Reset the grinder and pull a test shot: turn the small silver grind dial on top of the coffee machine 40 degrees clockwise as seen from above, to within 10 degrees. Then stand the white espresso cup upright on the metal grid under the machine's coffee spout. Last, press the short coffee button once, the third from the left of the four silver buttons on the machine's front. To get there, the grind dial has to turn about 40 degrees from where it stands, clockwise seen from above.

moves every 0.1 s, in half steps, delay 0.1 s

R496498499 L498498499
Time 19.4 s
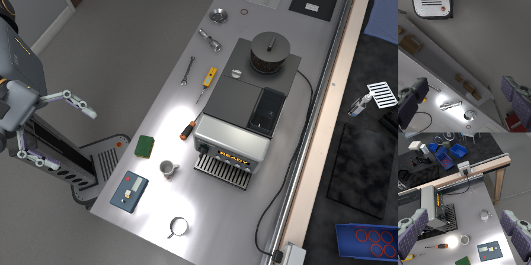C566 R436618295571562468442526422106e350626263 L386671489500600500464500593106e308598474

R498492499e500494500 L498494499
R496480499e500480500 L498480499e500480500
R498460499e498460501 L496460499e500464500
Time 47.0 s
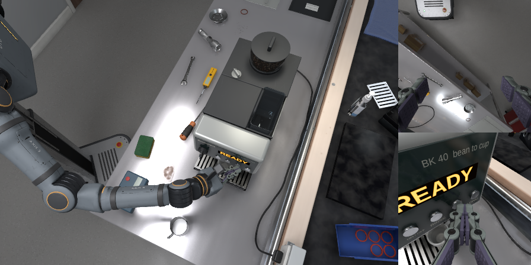C566 R523718308575550543550500413000e399685284 L386653488500600500464500593106e307581474

hold
hold
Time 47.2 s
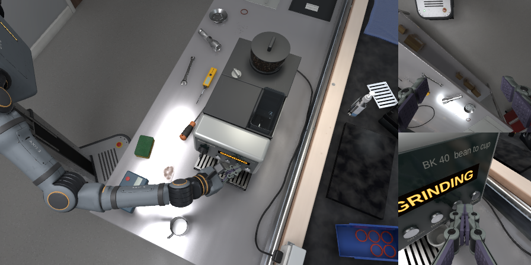C566 R523718308575550543550500413000e399685285 L386653488500600500464500593106e307581474

R497498503
hold
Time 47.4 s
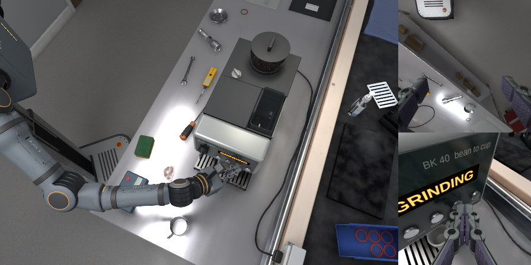C566 R523718309575550543550500413000e399685285 L386653488500600500464500593106e307581474

hold
hold
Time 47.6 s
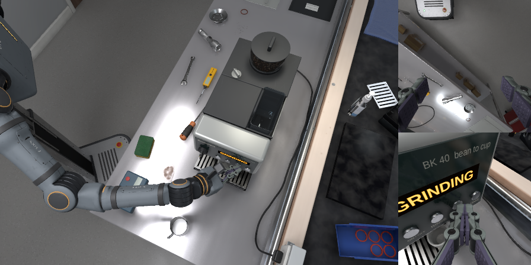C566 R523718308575550543550500413000e399685284 L386653488500600500464500593106e307581474

hold
R499498504
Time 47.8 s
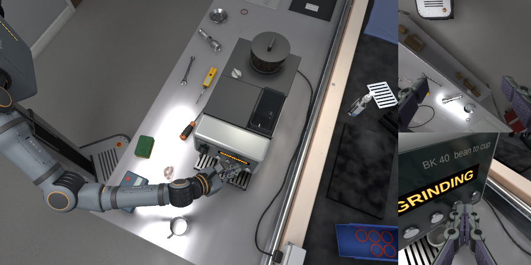C566 R523718308575550543550500413000e399685284 L386653488500600500464500593106e307581474

hold
R497498503
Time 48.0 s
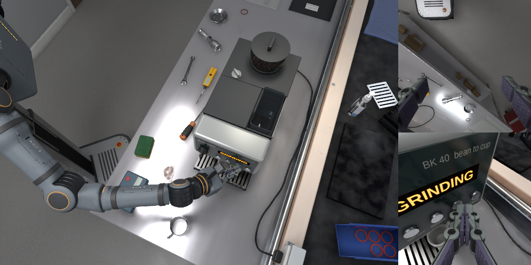C566 R523718308575550543550500413000e399685284 L386653488500600500464500593106e307581474

R495498496
R490496485500500500540
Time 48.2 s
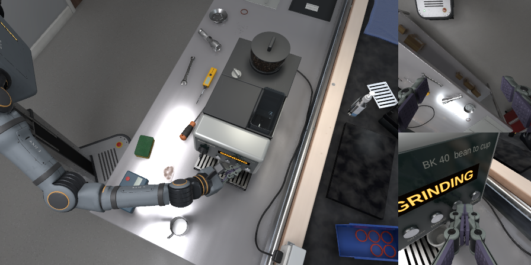C566 R523718308575550543550500413000e399685284 L386653488500600500464500593106e307581474

R475494462500500500540
R458490441500500500540
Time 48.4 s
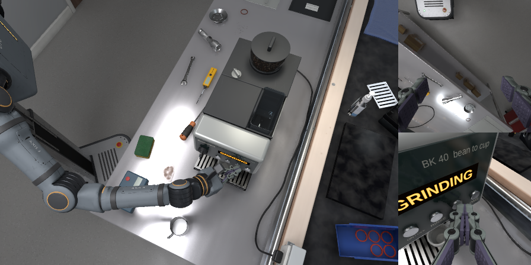C566 R522718307575550543550500413000e398684283 L386653488500600500464500593106e307581474

R437486421500500500540
R424482415500500500540
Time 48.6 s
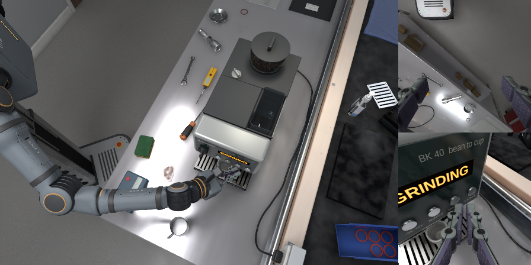C566 R520717303575550543550500413016e394680277 L386654489500600500464500593106e307581474

R427484426500498500540
R440488446500498500540
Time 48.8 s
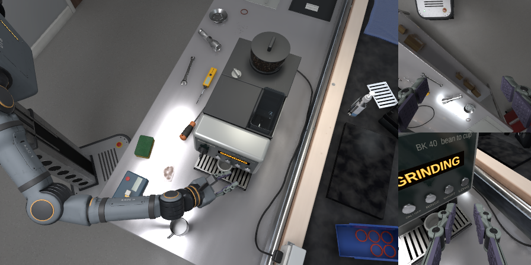C566 R514716296575550543550500413044e389672269 L386653488500600500464500593106e307581474

R462492471500498500540
R480496488500500500535
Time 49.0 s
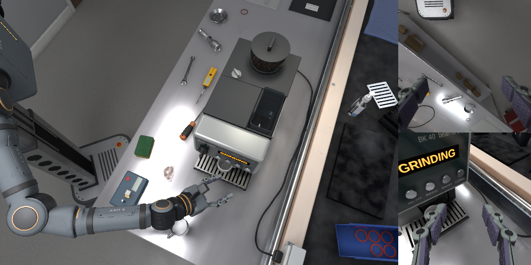C566 R509715292575550543550500413072e388666265 L386653488500600500464500593106e307581474

R492496498
hold
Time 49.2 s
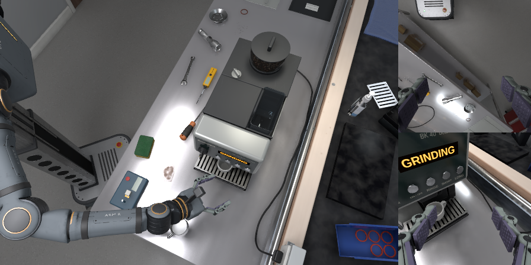C566 R508715291575550543550500414098e387664264 L386653488500600500464500593106e307581474

hold
hold
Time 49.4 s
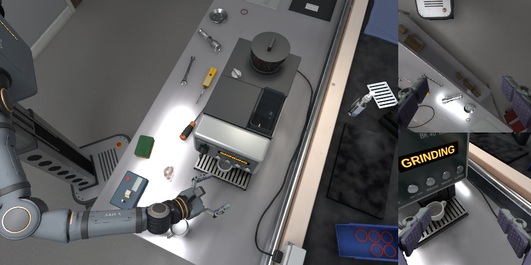C566 R509715291575550543550500413100e387664264 L386653489500600500464500593106e307581474

hold
hold
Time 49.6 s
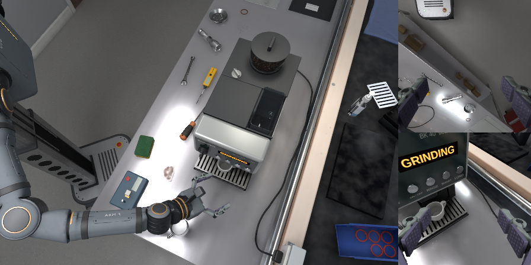C566 R508715291575550543550500413100e387664264 L386653488500600500464500593106e307581474

R496496501
R494496500
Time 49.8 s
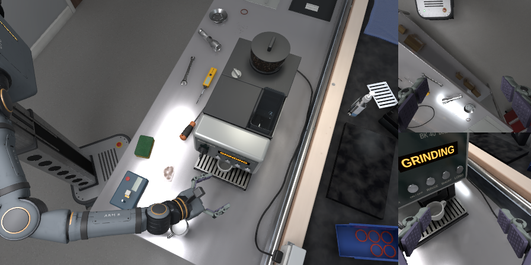C566 R508715291575550543550500413100e387664264 L386653488500600500464500593106e307581474

hold
hold
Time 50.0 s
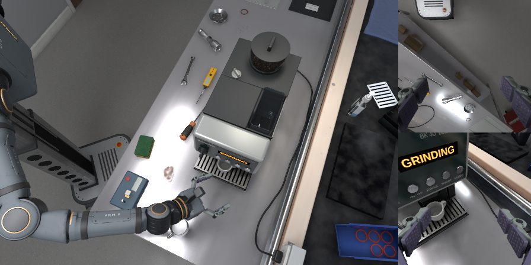C566 R508715291575550543550500413100e387663264 L386653488500600500464500593106e307581474

hold
hold
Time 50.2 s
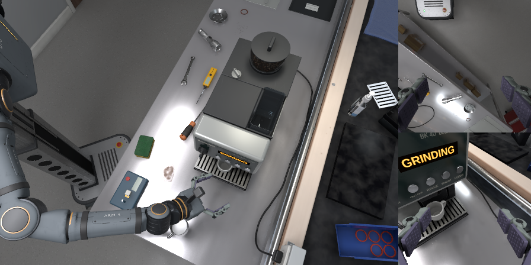C566 R508715291575550543550500413100e387663264 L386653488500600500464500593106e307581474

R496496501
hold
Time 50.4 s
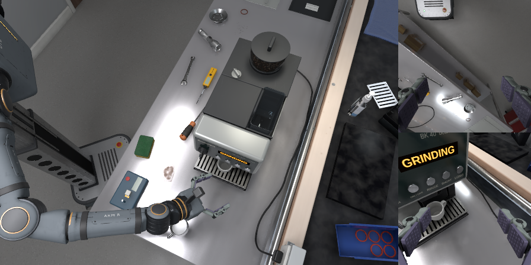C566 R508715291575550543550500413100e387663264 L386653488500600500464500593106e307581474

hold
hold
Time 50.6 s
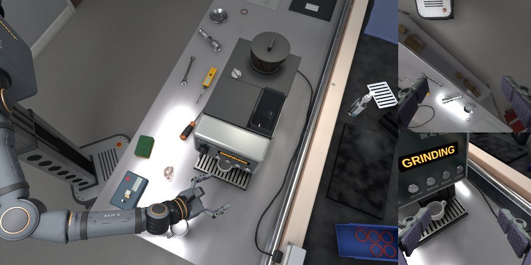C566 R508715291575550543550500413100e387663264 L386653488500600500464500593106e307581474

hold
hold
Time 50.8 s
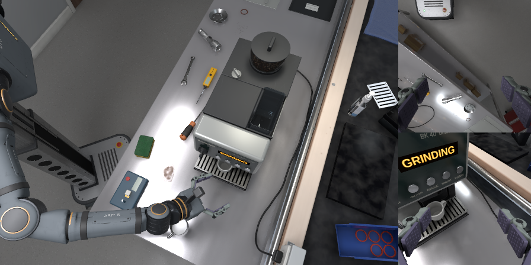C566 R508715291575550543550500413100e387663264 L386653488500600500464500593106e307581474

hold
hold
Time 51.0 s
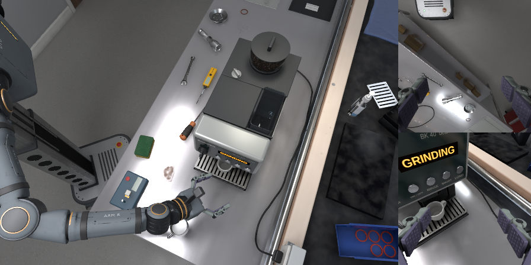C566 R508715291575550543550500413100e387663264 L386653488500600500464500593106e307581474

hold
hold
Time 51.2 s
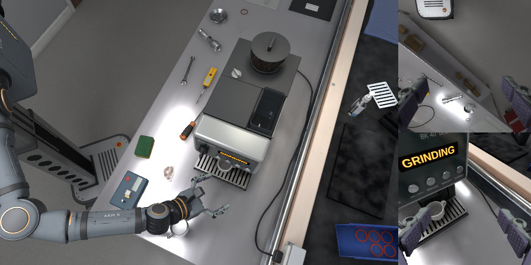C566 R508715291575550543550500413100e387663264 L386653488500600500464500593106e307581474

hold
hold
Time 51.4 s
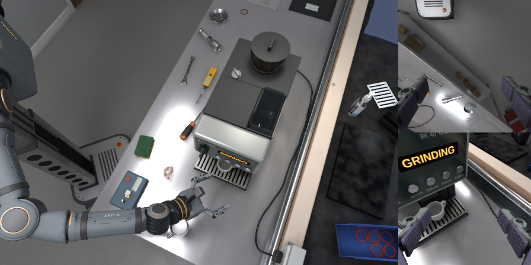C566 R508715291575550543550500413100e387663264 L386653488500600500464500593106e307581474

hold
hold
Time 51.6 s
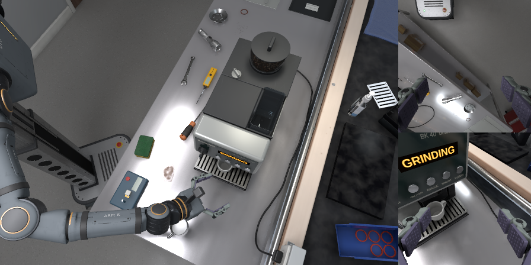C566 R508715291575550543550500413100e387663264 L386653488500600500464500593106e307581474

hold
hold
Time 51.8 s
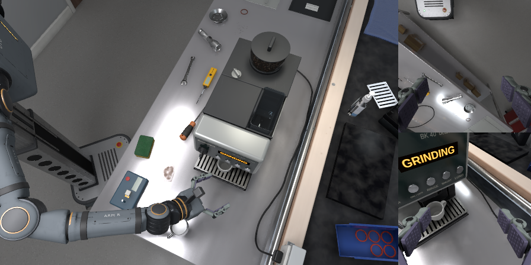C566 R508715291575550543550500413100e387663264 L386653488500600500464500593106e307581474

hold
hold
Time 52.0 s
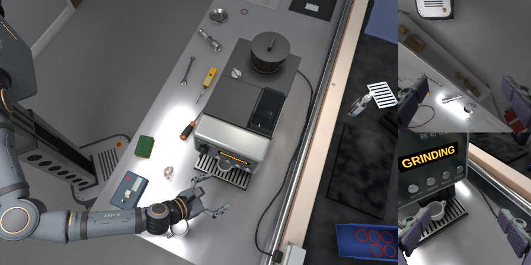C566 R508715291575550543550500413100e387663264 L386653488500600500464500593106e307581474

hold
hold
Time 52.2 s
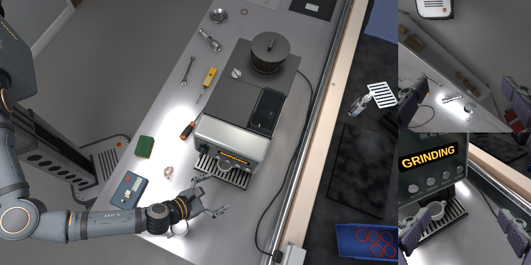C566 R508715291575550543550500413100e387663264 L386653488500600500464500593106e307581474

hold
hold
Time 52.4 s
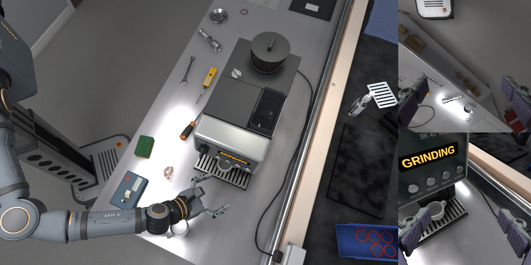C566 R508715291575550543550500413100e387663264 L386653488500600500464500593106e307581474

hold
hold
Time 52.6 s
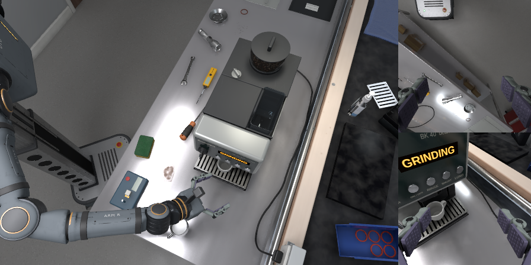C566 R508715291575550543550500413100e387663264 L386653488500600500464500593106e307581474

hold
hold
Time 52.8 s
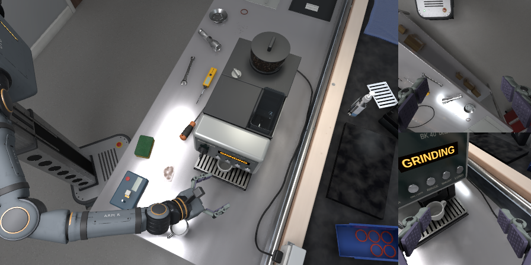C566 R508715291575550543550500413100e387663264 L386653488500600500464500593106e307581474

hold
hold
